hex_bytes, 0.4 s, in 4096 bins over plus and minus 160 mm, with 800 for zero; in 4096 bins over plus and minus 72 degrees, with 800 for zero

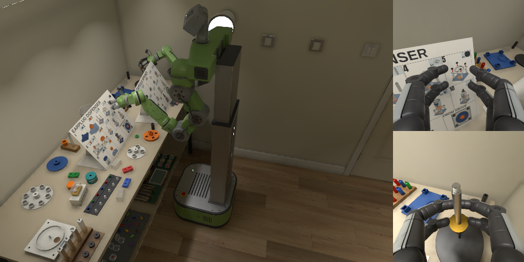R -466 983 1980, -88 47 -6, -7 0 100, 0, tips 18 -9 130, 18 4 130, -18 24 130, -18 -24 130. L -511 922 1385, -72 45 52, 58 0 81, 40, tips 18 28 147, 18 -28 147, -18 -28 147, -18 28 147. Base. Camera 1150, -1 64 77, 100 1 0

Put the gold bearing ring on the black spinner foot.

4B77FD9B8800800800FFF800800800800800800800800800800800800800800800800800800AF6800800800800800800800800800800800800800800800
